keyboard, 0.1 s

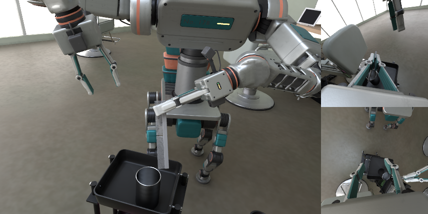R -147 265 583, 30 94 17, 93 -32 15, 70. L 20 285 493, -89 39 -24, -5 43 90, 3. Camera 1119, 3 49 87, 100 -7 0

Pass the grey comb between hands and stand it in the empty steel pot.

L> a4 r1 s8 i4 q1 j1 x3
